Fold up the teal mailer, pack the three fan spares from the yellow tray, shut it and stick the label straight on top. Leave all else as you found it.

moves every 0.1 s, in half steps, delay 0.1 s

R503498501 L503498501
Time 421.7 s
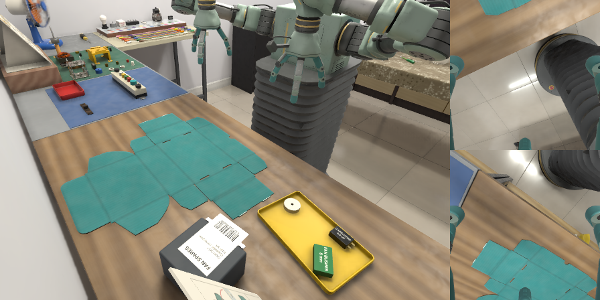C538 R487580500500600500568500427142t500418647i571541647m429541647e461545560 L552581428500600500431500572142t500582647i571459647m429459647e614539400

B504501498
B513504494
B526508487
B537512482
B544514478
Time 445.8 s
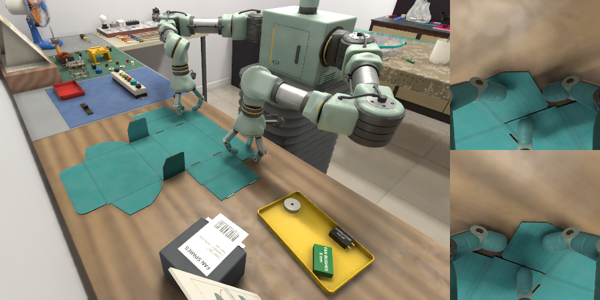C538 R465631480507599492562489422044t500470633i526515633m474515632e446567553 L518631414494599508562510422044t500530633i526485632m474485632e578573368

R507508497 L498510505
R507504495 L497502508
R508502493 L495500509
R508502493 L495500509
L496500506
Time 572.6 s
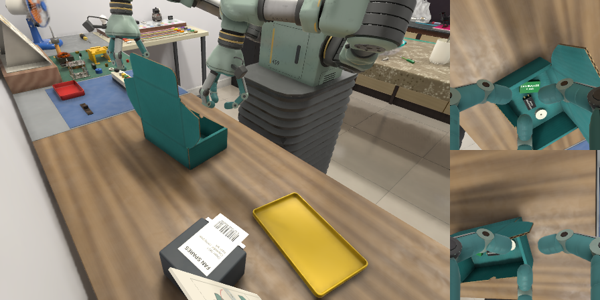C538 R427578447495597477497523597033t500476633i521512632m479512632e455529526 L496585403480597488433478429032t500525633i521488633m479488633e571528378

R496506478496458506500 L492478469494544500500
R497502488497470503500 L488478470494544500500
R500500496499484503500 L486478471493544498500
L486478471491544499500
L485478472492544501500
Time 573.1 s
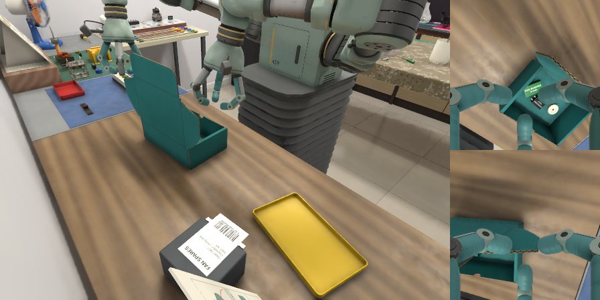C538 R425579442498596473470525592033t500476633i521512632m479512632e454531522 L494581396477597491414475456032t500524633i521488633m479488633e574527378

L483480472492544501500
L480482471494542500500
L477490475493542498500
L474496478493544498500
L470504484492544501500
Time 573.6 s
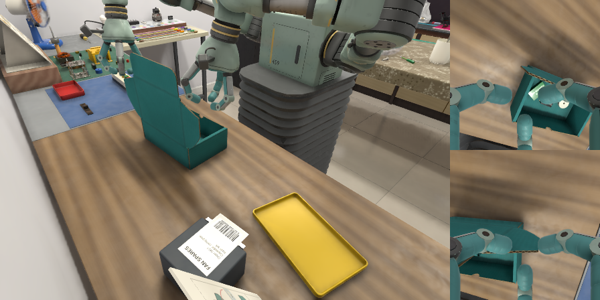C538 R425579442498596474470525592033t500476633i521512632m479512632e454531522 L490577390475596493404474487032t500524633i521488633m479488633e573527378

L470508488492544501500
L473510491494544500500
L478508494494540500500
L488502496496528500500
hold
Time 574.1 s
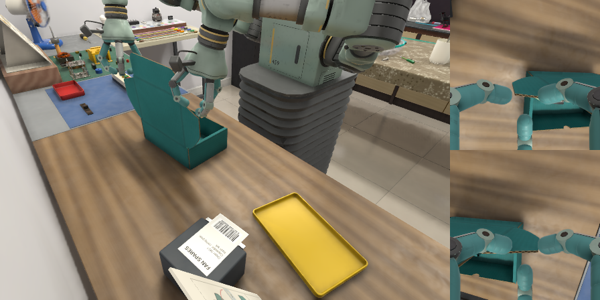C538 R425579442498596474470525592033t500476633i521512632m479512632e454531522 L483579387473596497405474520032t500524633i521488633m479488633e569529379

hold
hold
L503498501
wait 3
L504500500
hold
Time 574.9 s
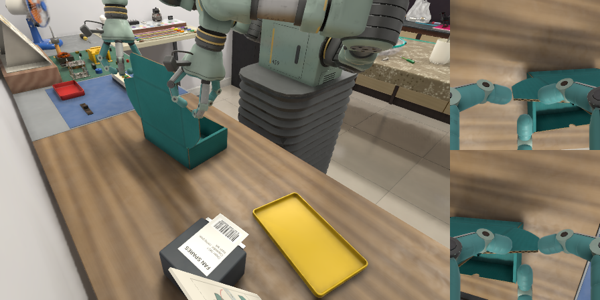C538 R425579442498596474470525592033t500476633i521512632m479512632e454531522 L482579386473596497407475526032t500524633i521488633m479488633e568529379

hold
hold
hold
R503516501500498500500 L497516503498508501500
R505534502498496501500t500506500i497498500m503498500 L494534507496514500500t500496500i496502500m504502500
R505546502i496498500m504498500 L496546506i496503500m504503500
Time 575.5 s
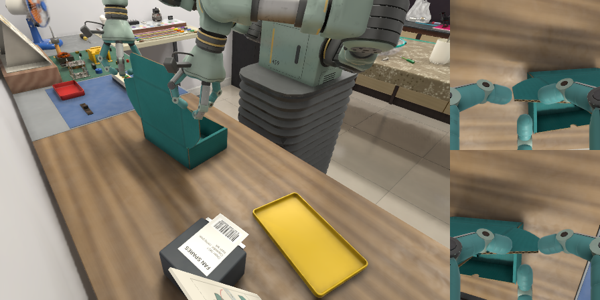C538 R425581442498596474469525592032t500476633i521512632m479512632e454531522 L482581386473596498407475528032t500524633i521488633m479488633e568530379

R503542503t500505500i496498500m504498500 L497540503t500496500i496503500m504503500
R503528503500498500500t500504500i496498500m504498500 L501528502t500496500i496503500m504503500
R503516503i496498500m504498500 L503516503i495502500m504503500
R505504502t500503500i496498500m504498500 Lt500496500i495502500m505502500
Rt500504500i496498500m504497500 L506500504t500496500i495503500m505502500
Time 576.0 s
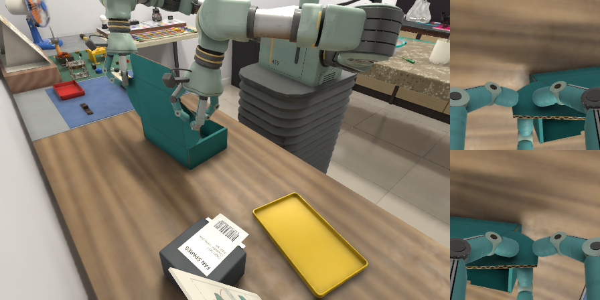C538 R426588442499596473468525591018t500484633i515509633m485509632e452536524 L482588387473596497408476532017t500518633i514492633m486492633e567534378

R504498505t500504500i496497500m504497500 Lt500496500i496503500m505502500
R504498505500504500500t500505500i496497500m504497500 L505498502501498502500t500496500i495503500m505503500
R504498505500516496500t500505500i496497500m504498500 L503496503504486500500t500495500i495503500m505503500
R503498503499530492500t500505499i496498500m501500500 L503498503509470501500t500495499i497501499m500500499
R507498508500542489500t500506499i495498500 L507498508511458502500t500494499i500500499
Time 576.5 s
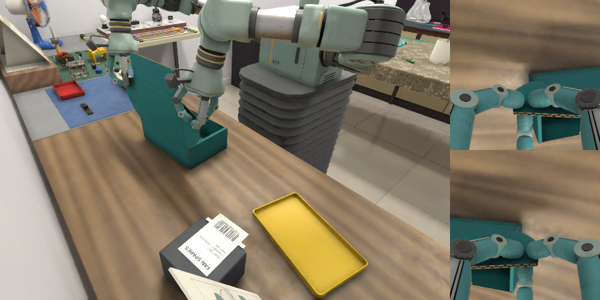C538 R426588443498596473473525593006t500489634i509505633m490506633e452536525 L482588387473596497407475528006t500512634i509496634m490494634e568534377

R511498511499546487500t500504499i499500499m501499499 L513498510513454501500t500494499
R517498515499546487500t500506495i492496493m510494493 L517498515513454501500t500498498i494503496m506504496
R519498516499546487500t500511490i484491485m518489485 L517498517513452501500t500493494i485508489m515509489
R519496516499546487500t500515486i479489479m523486478 L514498520511452502500t500488489i478511481m522513481
R520496514499546487500t500514488i480491481 L513496523511454502500t500486487i477510479m523513478
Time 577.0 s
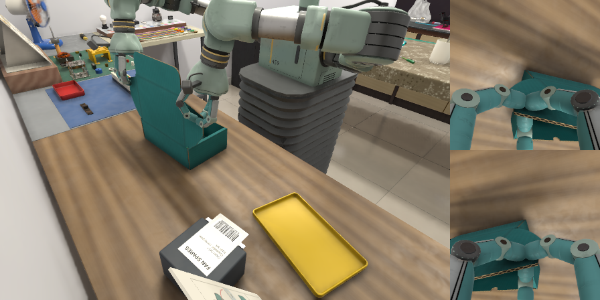C538 R428589445498596474507526596001t500494632i507503631m490507633e451536528 L485589389473596498404473492002t500508632i508498632m490494633e569535376

R522496513497546488500t500514488i480490481 L513496523513454501500t500485488i478509480
R525498509497546488500e500496511 L511496523513454501500i478508481m523514478
R527498509499546487500 L509498524513452501500i479510480
R527498509499546487500 L508498527511454502500t500486488
R528498506499546487500 L508498527511454502500
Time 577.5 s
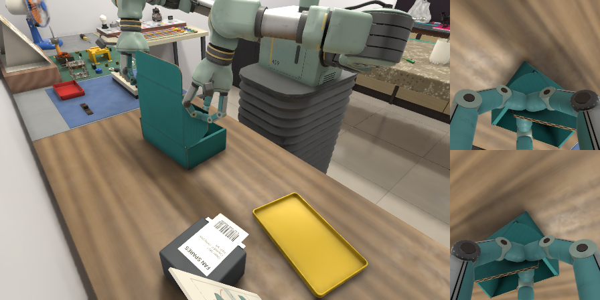C538 R433589447498596473542525587001t500494632i507503631m490507633e451535532 L487589394473596498413475457001t500507632i506498631m491494633e571535376

R528498506499546487500 L506498528513454501500
R529498504499546487500 L505498528513452501500
R529498504499546487500 L505500528513452501500
R531500503499546487500 L503500529513454501500
R531500503499546487500 L503500529513454501500m523513478e485500506
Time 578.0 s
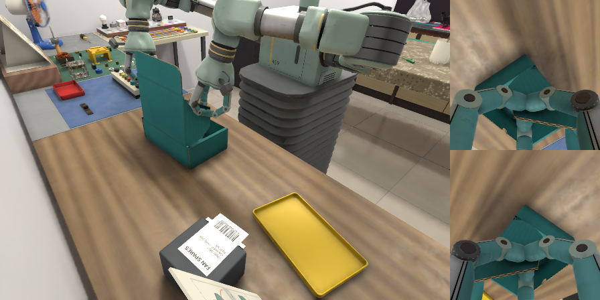C538 R438589449498596473572520567000t500494631i506503631m490507633e451535534 L488589399473596497434480427000t500507632i506498631m491494633e570536375

R530502501499546487500 L501502530513454501500
R530502499499546487500 L499502530513454501500
R530502499499546487500t500514489m523485477 L499504530513454501500
R531504497499546486500 L497504531513454501500
R531506497499546486500 L496506529513454501500
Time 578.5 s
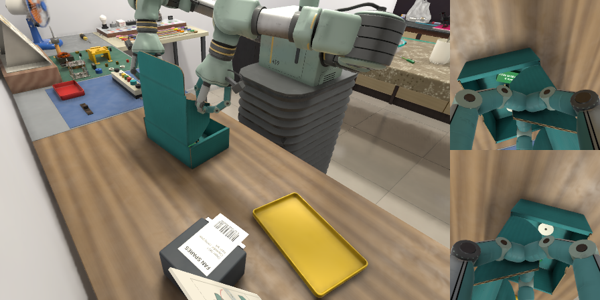C538 R444590449498596474592513538000t500494631i506502631m490507633e451535535 L488590405473596497464487408000t500507631i506499631m491494633e568537376

R531508497499546486500 L496508529513454501500
R530508495499546487500 L496510529513454501500
R528510495497542488500t500513490 L496512529511458502500
R529516504494528491500 L505516528509472507500m521516479
R527522513488512496500 L513522527504488511500
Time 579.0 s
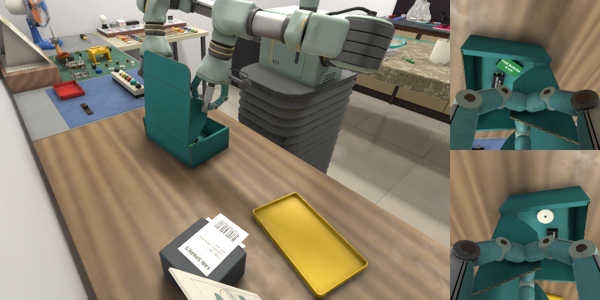C538 R449591448497596473600504504000t500494631i506502631m491508633e451536534 L487592411473596497497496400000t500507631i506499631m492492633e564538377

R526530522484500504500 L521530526496500517500
R525534525481494512500 L523536525486506518500
R522538524481490516500 L523538521482510520500
R520538522479488517500 L522538517481512518500
R518540519481484516500 L519540516481516518500
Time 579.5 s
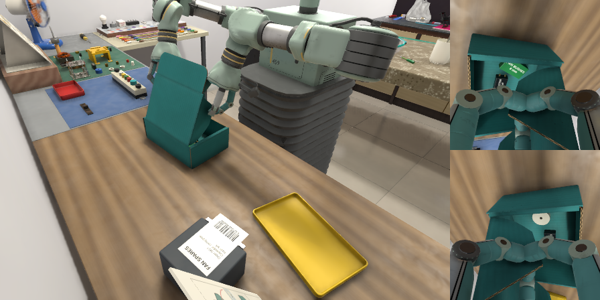C538 R454598452491592461599511503000t500494631i506502631m491508633e449542543 L491598415461592490499489401000t500507631i506499631m492492633e566542375

R515540518481480518500t500513492m522484476 L517540515481520518500
R514538514485474521500 L515538511478528515500
R511532513488468524500e499524530 L514532508475534512500i480509481m520517478
R507526508495464526500 L510526505474538506500
R505518507499464524500 L508518503475536501500
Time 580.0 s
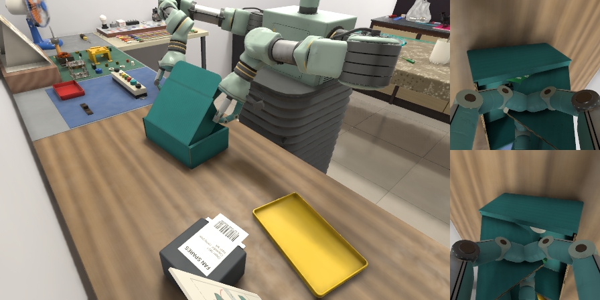C538 R456605455484584448595528516001t500493631i506502631m491508634e448549553 L495605417448584483485472405001t500508631i505499631m491492634e568546373

R505510502500474517500m523483474 L503510503482526498500
R504506500501484508500t500515488m522484477 Lm523515477
hold
hold
hold
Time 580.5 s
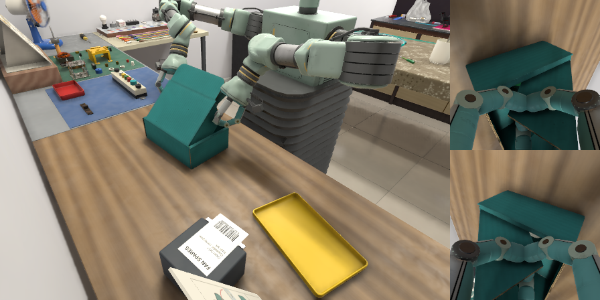C538 R456607456483583446589537528001t500493631i505502631m490508634e448549555 L495607417446582482474463411001t500508631i505499631m491492634e568545373

R505500502t500512490i484491484m521486479
R507498508t500501496i495498493m510492489
R507494512t500489501i509506500m496501497
R511490517t500485503i514510502m491504499
R522482528504500499500t500485503i513509504m490506500
R531478541507500495500t500490501m493504501
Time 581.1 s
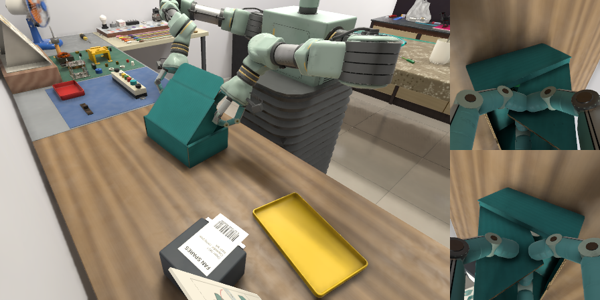C538 R457606458484583446588536529020t500481632i514508631m485509632e448549557 L495607418446582482473463411001t500508631i505499631m491492634e568545373

R530478550512504487500t500498500
R514482557515506479500
R479486568521510472500t500502500
R447482579525512471500m501500500e516488552
R434458579525516475500
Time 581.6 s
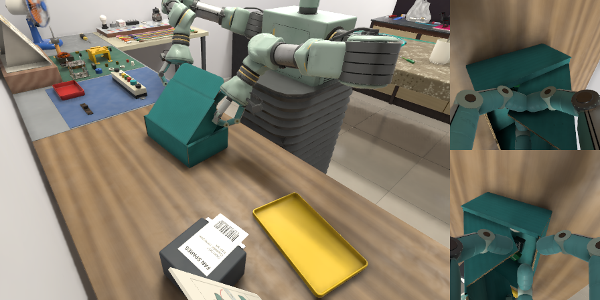C538 R459603470493590456593521528030t500477633i519511633m480512633e450547564 L495607418446582482473463411001t500508631i505499631m491492634e568545373

R440426566522522485500
R461396537520526492500
R480378508521528494500
R496368484521528494500
R506368472521528494500
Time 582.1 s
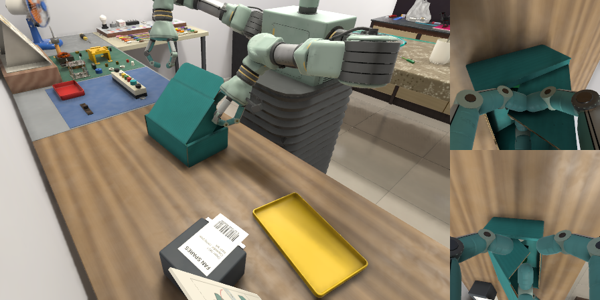C538 R449585481497596472599507514030t500477633i519512633m481512632e454538569 L495607418446582482473463411001t500508631i505499631m491492634e568545373

R525380454521528494500e526402406
R544398436519530495500
R566428416519530495500
R581456406519530495500t500496500i504502500m496502500
R589478399519528495500t500490502i511506504m489506504
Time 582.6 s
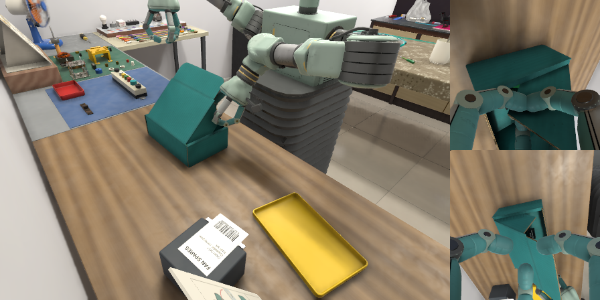C538 R456563469498599487600501492030t500477633i520512633m481512632e459518549 L495607418446582482473463411001t500508631i505499631m491492634e568545374

R591488398519526495500t500487508i518510513m482510514
R590500400516522496500t500477513i518510511m482510511
R583510405511516496500i514508508m486508508
R571522423506510498500
R551524444
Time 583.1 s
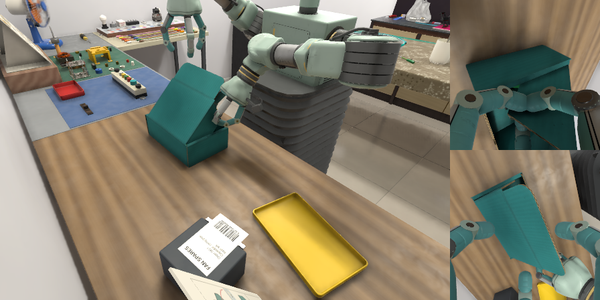C538 R475562447500600500597500476081t500451646i542524646m458524646e467511520 L495607418446582482473463411001t500508631i505499631m491492634e568545374

R529518469
Rt500499500
hold
hold
hold
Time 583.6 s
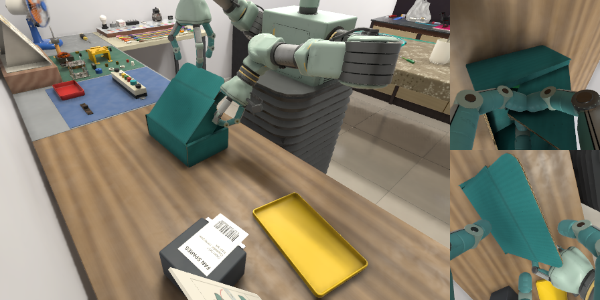C538 R480565441500600500597500475085t500449647i544525647m456526647e469512511 L495607418446582482473463411001t500508631i505499631m491492634e568545374

hold
hold
R500498504
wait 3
R507528508500510500500 Lt500483486i478511477m524517473
R511558513500518500500 Lt500482485i477511475m525518470
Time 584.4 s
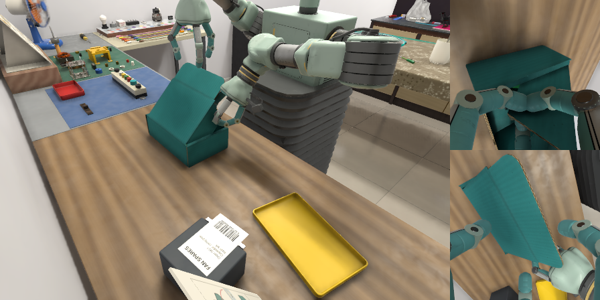C538 R480565442500600500597500474085t500449647i544525647m456526647e469512511 L495607418446582482473463411000t500508631i505499631m491492634e568545373

R506588510500516500500 Lm526518470
R493592498t500503500i498499500m502498500 Li476512474
R483584489t500507499i492495499m508495499
R478568483t500503500i497499500m502498500
R482546486t500506499i493496499m507496499
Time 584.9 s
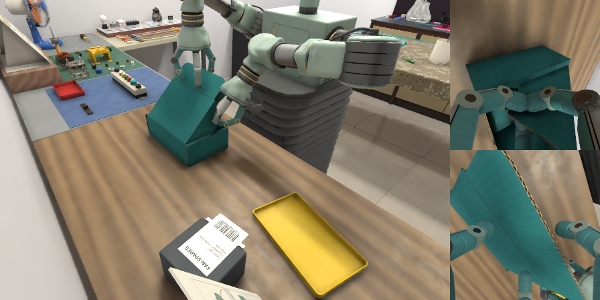C538 R479583442500600500594500467076t500453646i539523646m461523646e463521510 L495607418446582482473463411000t500508631i505499631m492492634e568545373

R487530488t500501500i500500501m500500501 L501500502499504498500t500486489i481509482m521515479
R493514494i501500500 L501500504499512498500t500495497i493504495m508506494
Ri502501500m498501500 L502498506500520500500t500501500i501500500m500500501
L507496506502520499500t500502500i502499500m499499500e522504491
L514492508t500503500i503498500m498498499
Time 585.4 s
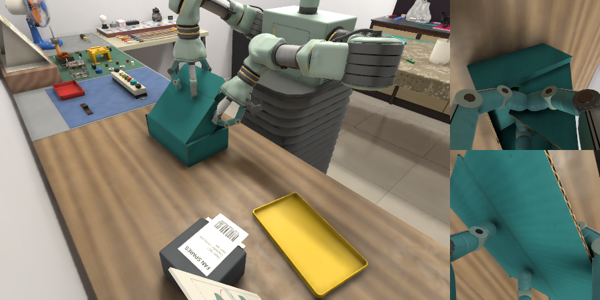C538 R477589439500600500594500467073t500455646i539522647m461522647e462526508 L495607418445582485467463413003t500509632i506499632m490492635e569546373

L529484519503504497500t500504500i503498500m498497499
L544478530506500493500t500511501i511492501m491495498
L554476528512498487500t500510501i511492501m490496497
R501498504t500496500i503502500m497502500 L559482513519494482500t500507500m493498498
R507504508t500495500i505503500m496503500 L568486476524492478500t500503500m498500500
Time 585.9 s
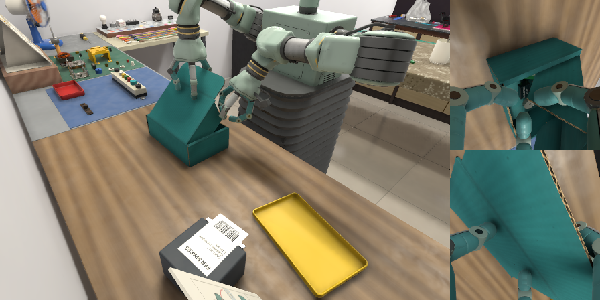C538 R477589439500600500594500467074t500455646i539523646m461522646e462526508 L503604422449586491463469412026t500521633i517491632m481487632e573543372

R513510512t500497500i503502500 L574488441527492475500i502498500
R522516517t500491500i508505500m490507500 L565484412518510480500m501501500
R525520520t500496500i503502500m494506500 L539482403506528489500
R527528526t500488500i509505500m488509499 L494486403497542497500m500501500e560506494
R529534530t500494501i503502500m495505500 L449490408493546498500
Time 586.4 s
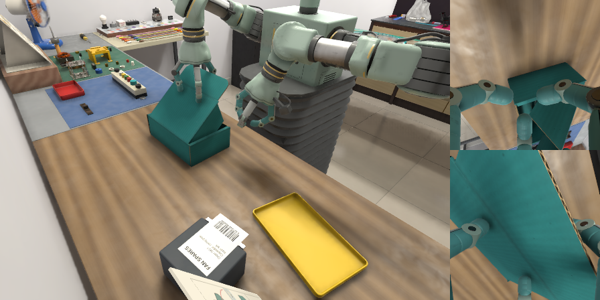C538 R480591442500600500594500467094t500446646i547527647m451528646e461527509 L515601408461592505455486412030t500523633i520489632m480488632e595546367

R527542530t500486500i509505500m490507500 L413496420491548499500
R525544527t500480499i513508500m486509499 L393498430491548499500
R521546520t500479497i512507500m486509498 L384500440492548501500
R517542515t500484496m490507498 L382500450492548501500t500505500i504498500m496498500
R511534511t500492498m501500501 L379498476490548502500t500511502i511494504m489494504
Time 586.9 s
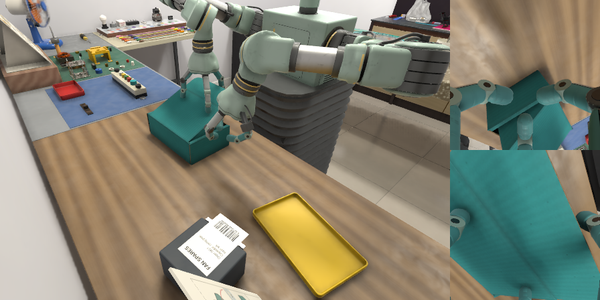C538 R486601447499600500594501467136t500422645i562536647m432539645e458531511 L496601391466593514427483434030t500523633i520488632m480489633e587546368

R506526510t500496499m504498502 L377496505490548502500t500514509i517490514m483490514
Rt500503502m505497502 L383492541492548501500t500522513i518489512m482489512
R502506506t500509503m506497502 L394490565493548503500t500524510i522487508m477487508
Ri497498501m507496503 L405488582493548503500t500527504i523487502m477486502
Rt500517504i484491503m518489505 L411490591493546503500t500527501i523487500m477487500
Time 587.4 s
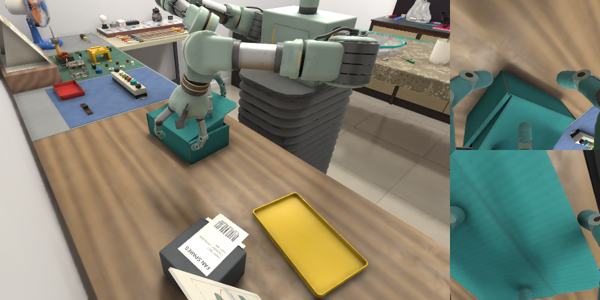C538 R486605448500600500594500467138t500420645i563537647m433539646e457534511 L471600396471594520408479465091t500553646i547473647m453473647e561546377

Rt500527504i471483502m531481504 L412492594492546501500i515491500
Rt500529503i466480499m537479501 L418498597492546501500
Rt500516501i476487499m525487500 L431512598494540500500t500503500
Rt500506498i488495497m511495497 L448526591496530501500m499499500
Rt500508496i491496496m505498496 L469530574498516501500
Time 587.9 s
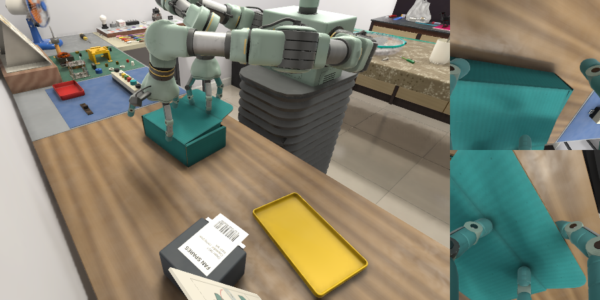C538 R487605448500600499594500467076t500449650i539522649m462520650e457534511 L453601417479595524402478499135t500576647i566462647m435462646e538546394

Rt500506496i493497496m504500496 L484524552
Rt500504498i496498498m502501498 L494512528
Rt500499500i499500499m499503500
Rt500498501i500501500m497504501
Rt500497501i501502500m496504501
